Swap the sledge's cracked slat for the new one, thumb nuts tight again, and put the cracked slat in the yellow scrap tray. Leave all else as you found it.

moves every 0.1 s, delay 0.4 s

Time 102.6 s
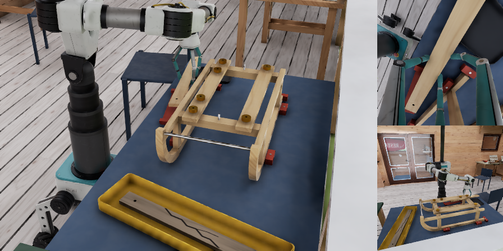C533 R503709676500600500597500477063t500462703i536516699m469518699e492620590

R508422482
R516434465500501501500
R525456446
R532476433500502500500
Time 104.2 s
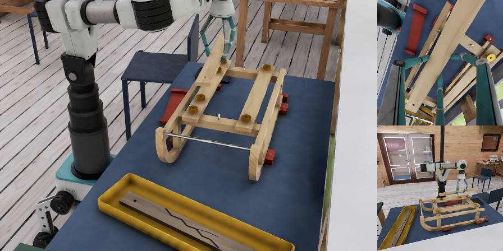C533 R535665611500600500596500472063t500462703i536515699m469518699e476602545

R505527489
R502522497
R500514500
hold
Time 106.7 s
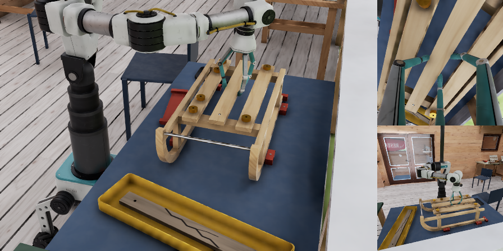C533 R544684592493600503594507467063t500462703i536515699m469518699e474613541

R499497501t500505499i499501500
R499489501499500498500t500499500i501499500m500499500
R498477500498499497500t500497500i502497500m500498500
R489462496498496495500t500497500i503498500m499498500
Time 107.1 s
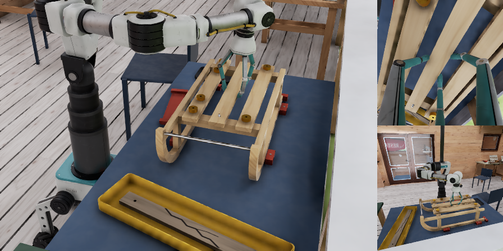C533 R544685592493600503594507467064t500463703i535519699m468520699e474613541

R477455490498492494500t500497500i503500500m498500500e480476478
R460464479498486495500t500492498i505505500m493503500e466481463
R445479468499482497500t500495497i505507500m493504500
R435493462500479500500t500499497i502505500m496502500
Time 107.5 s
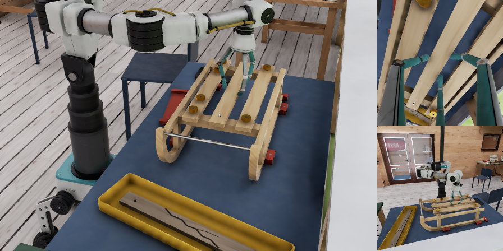C533 R544680592496600502595504468066t500460703i537516699m467519699e473611539

R434499461500479501500t500502499i499502500m501500500
R444506468500481501500t500502500i497499500
R457511477500485501500i496499500
R475511488500490501500i497499500
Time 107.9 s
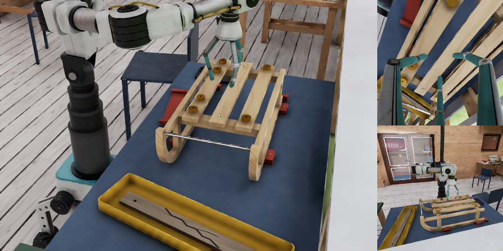C533 R529671583501600500599499485080t500454700i542523699m461522699e460606526

R488507495
hold
hold
hold
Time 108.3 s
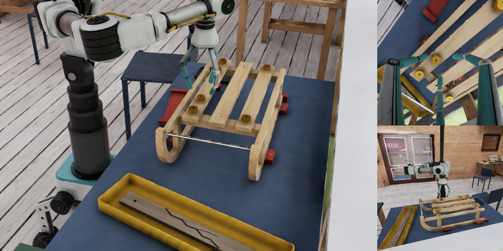C533 R513674573501600500600499504075t500456700i538522699m462522699e447609515

hold
R499504502t500506499i495497500m505497500
R500509502t500512499i490494500m510494500
R500514502t500501500i498499500m502499500
R500514501t500508499i490494498m510494498
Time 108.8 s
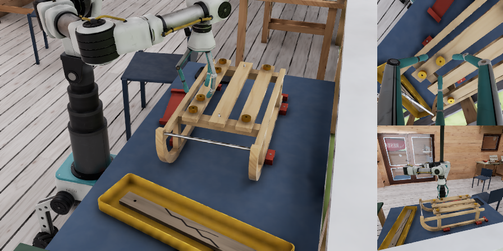C533 R513675573500600500600500505074t500456700i538522699m463522699e446609515

R500513501t500502500i498499500m502499500
R499511501t500504500i497498500m503498500
Rt500507499i491495499m509495499
Rt500518496i478487494m522487494
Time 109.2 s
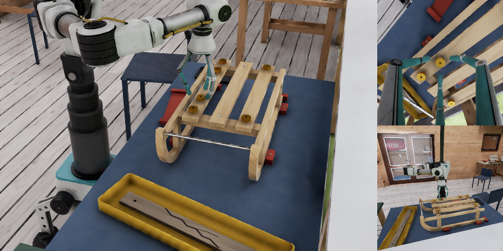C533 R513679573500600500600500505052t500467699i528516698m473516698e447611515

R500500501t500503500i497498500m503499500
Rt500492502i510506503m489506503
Rt500489503i513508503m486508503
Rt500495501i507504501m493504501
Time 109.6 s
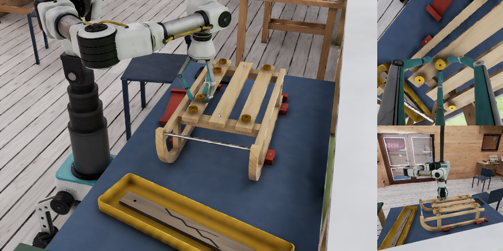C533 R513682573500600500600500505026t500478697i516509697m485509696e446612514

Ri501501500m499501500
Rt500507500i493496500m507496500
Rt500512500i489494500m511494500
Rt500512500i489494500m511494500
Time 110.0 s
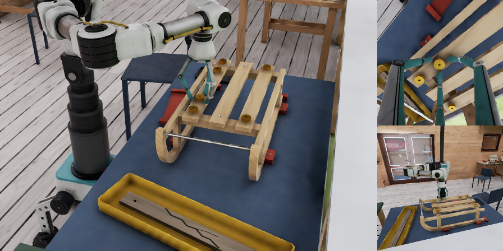C533 R513682573500600500600500505052t500468700i528516700m472516700e447612514

Rt500503499i497498499m503498499
Rt500507498i492495497m508495497
Rt500509497i489493496m511494496
R499493501t500508498i491495497m509495497
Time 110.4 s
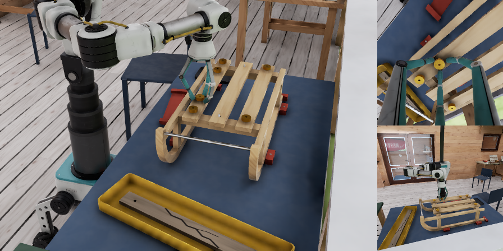C533 R513682573500600500600500505029t500479700i518511700m482511700e447612514

R500482499t500508498i490494497m509494497
R506476488e498489500
R517478470i489494497m510494497
R525486453t500508498
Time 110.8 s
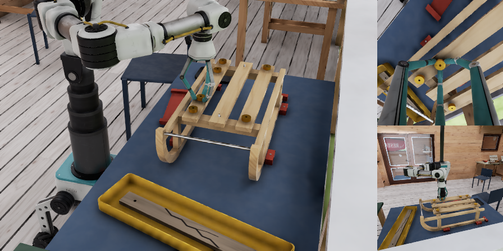C533 R513682573500600500600500505025t500481699i516510699m484509698e447612514

R531492444m511494497
R529497446t500509498i489493496
R524501456
R516506470i488492496m512493496
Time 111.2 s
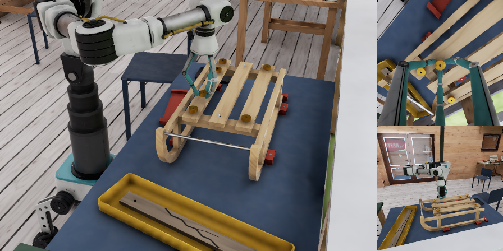C533 R519675563500600500600500505025t500481699i516510699m484509699e445609514

R509510483t500509497
R504511492
Ri487492495m513492495
Rt500510497i486492495
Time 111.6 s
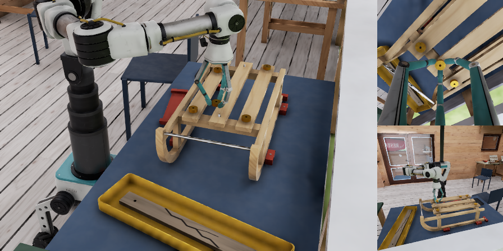C533 R526676549500600501600500505024t500482699i516510699m484510699e445610514

hold
hold
R499500502t500513496i483489493m517490494
R499501502t500517494i478487490m522487491
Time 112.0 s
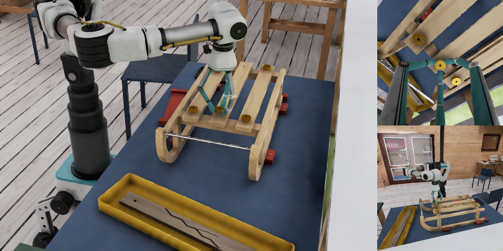C533 R527679548500600500600500505024t500482699i516510699m484509699e445611513

R499502502i477486490
R499502502t500517494
R499502502m523487490
R499502502
R499502501
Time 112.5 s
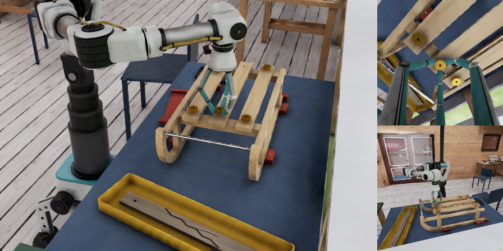C533 R527679548500600500600500505023t500482698i516509699m485509699e445612513

R499503501
hold
hold
hold
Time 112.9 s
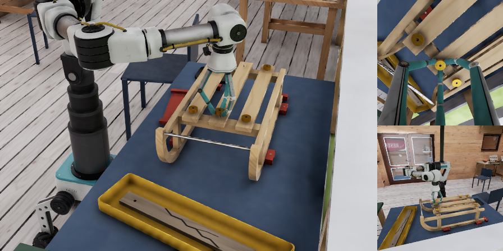C533 R527680548500600500600500505023t500482698i516509699m485510698e445612513

R500500502500506500500
R500499502500515500500
R500499502500528500500
R500499502500540500500i476488490m521486491e500498500
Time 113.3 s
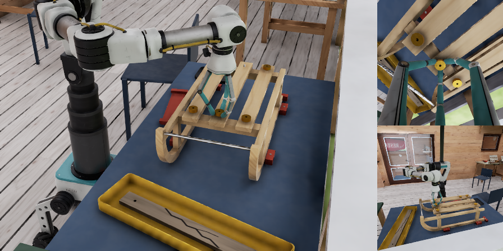C533 R527681548500600500600500505023t500482698i516509699m485509698e445612513

R500500502500553500500
R500499502500564500500
R499500502500571500500
R499499502500574500500
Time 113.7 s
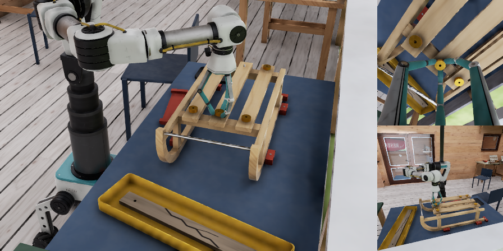C533 R527681548500600500598500481023t500482698i516509699m485510698e445612513

R499500502500575500500e500500500
R500500501500575500500
R500499501500575500500
R500499501500575500500
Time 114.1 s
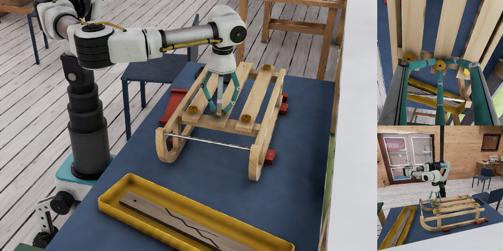C533 R527681548500600500568500427023t500482698i515510698m484509698e445612513

R499499502500576500500e500498500
R499500502500576500500
R499499502499576500500
R499499501499575500500
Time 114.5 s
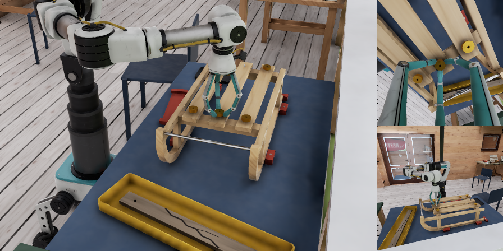C533 R527681548500600500482500402023t500482698i515510698m484509698e445612514

R499499501499575500500
R499499501500575500500e498499499
R499500501500576499500
R499499501500576500500
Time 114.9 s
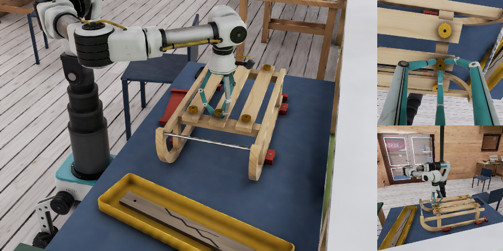C533 R527681548500600500415500448023t500482698i516510698m485509698e445611514

R499500502500576500500
R499499502500575500500
R499499502500575500500e500498500
R499499502500575500500
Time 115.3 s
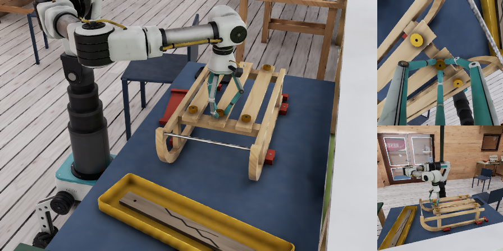C533 R527681548500600500402500518023t500482698i516509698m485509698e445610514

R500500502500576500500
R500499502500576500500
R500499502500576500500
R499499502500575500500e499496500
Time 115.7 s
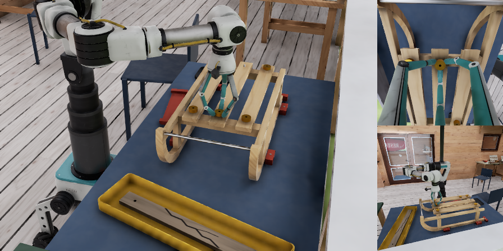C533 R527681548500600500456500590023t500482698i516509698m485509698e445610514

R499499502500572500500
R499499501500565500500
R499500501500546500500
Ri477488491m523487491
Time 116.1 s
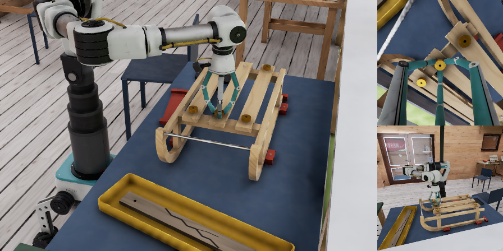C533 R527681548500600500528500596023t500482698i516509698m485509698e445609514

hold
hold
R500499502
hold
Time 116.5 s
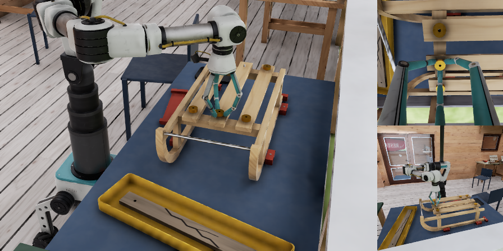C533 R527681548500600500581500559023t500482698i515509698m484509698e445608514

R500499502500498500500t500508498i488494496m512493496
R499500502500495500500t500501500i500500501m500500501
R499500502500486500500t500499500i501501500m499501500
R499500501500472500500t500499500i501501500m499501500
R499499501500456500500t500499499i502501499m499501499
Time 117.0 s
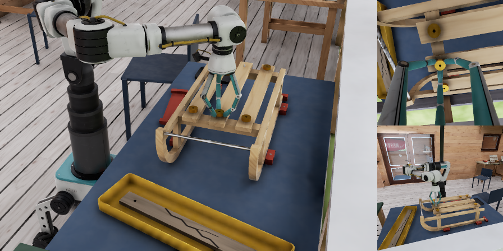C533 R527681548500600500583500555023t500482698i515509698m485509698e445608514

R500498501500442500500t500498500i502501500m499501500
R499498501500432500500i502501500m499501500
R499498501500427500500i502501500m498501500e501503500
R499498501500425500500t500498500i502501500m498501500
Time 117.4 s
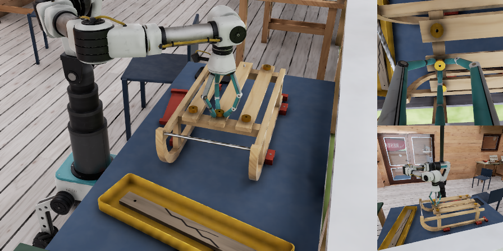C533 R527682548500600500567500574029t500479699i517511699m482510699e445609514

R500498501500425500500i502501501m498501501
R500498502500425500500t500498501
R500499502500425500500i501500501e500502500
R499499502500425499500i501500500m499500500
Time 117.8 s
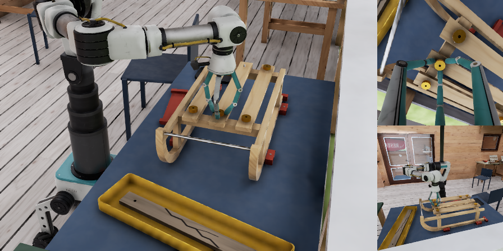C533 R527681548500600500507500600033t500478699i519512699m480511699e445609514

R498499501500424499500
R499498501500424499500
R499498501499424500500e500501500
R499498501499425500500
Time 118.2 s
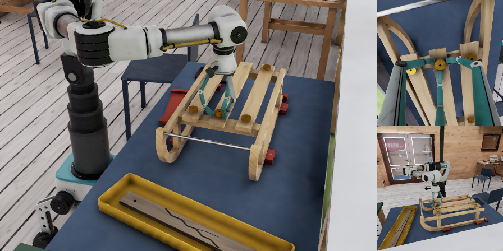C533 R527681548500600500424499565037t500475700i521513700m479512700e445610514

R499498501500425500500
R499499501500425500500
R499499501500425500500
R500498501500425500500e500501500
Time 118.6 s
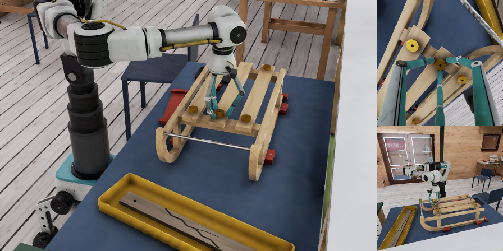C533 R527681548500600500401500486038t500475700i522513700m478512700e445610514

R499498502500425500500
R499498501500424500500
R499499501500424500500
R499499501500424500500
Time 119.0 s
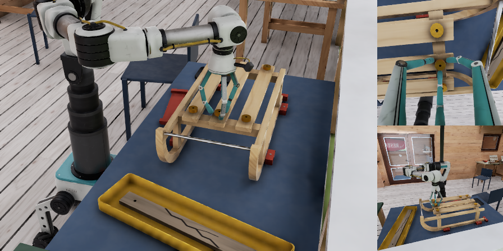C533 R527681548500600500443500418038t500475700i522513700m478512700e445611514

R499498502500425500500e500501500
R499498502500425500500
R500498501500425500500
R500499501500425500500
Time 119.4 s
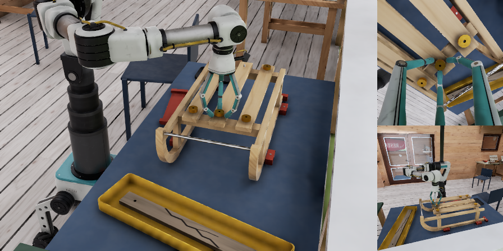C533 R527681548500600500513500401038t500475700i522513700m478512700e445612514

R500499501500425500500
R499499501500438500500
R499498501500460500500
hold
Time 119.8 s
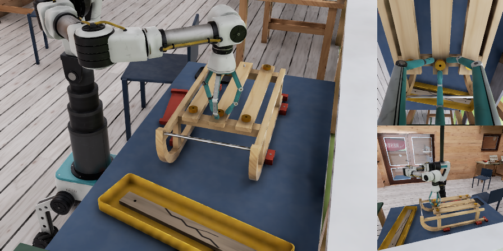C533 R527681548500600500582500443038t500475700i522513700m478512700e445612514

R499498501500493500500
hold
hold
hold
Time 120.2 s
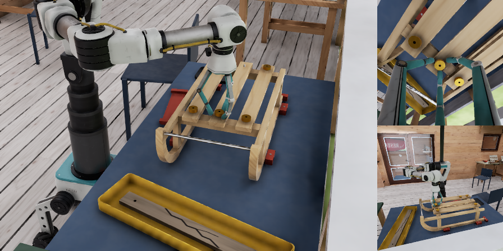C533 R527681548500600500600500504038t500475700i522513700m478512700e445613513

R499499502500501500500t500503500i498498500m503499500
R499499502500502500500t500505500i496497500m505498500
R499499502500503500500t500505500i496498500m505498500
R500499501500506500500t500505500i495498500m505497500
R500498501500511500500t500501500i499500500m501499500e500497500
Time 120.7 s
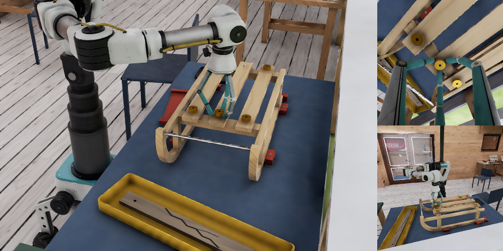C533 R527681548500600500600500506038t500475700i522513700m478512700e445613513

R500498501500517500500t500508497i491494497m510494496
R499498502499529500500t500516494i482490493m519489492
R499499502499542500500t500520493i476487490m523485490
R499498502500555500500
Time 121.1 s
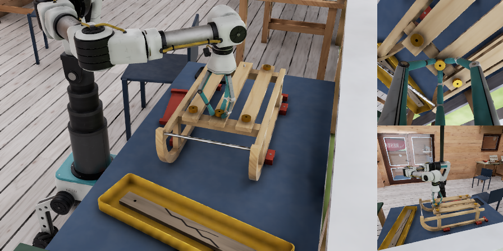C533 R527681548500600500600500500027t500480700i517510700m483510700e445613513

R500498502500565500500
R500498501500571500500
R500498501500573500500e500499500
R499498501500574500500
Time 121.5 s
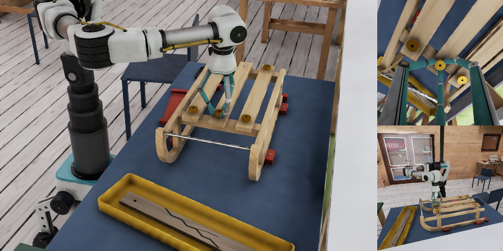C533 R527681548500600500592500461023t500482699i516509699m485510699e445612514

R499498501500574500500
R499498502499575500500
R499498502499575500500e499497500
R499498502499574500500
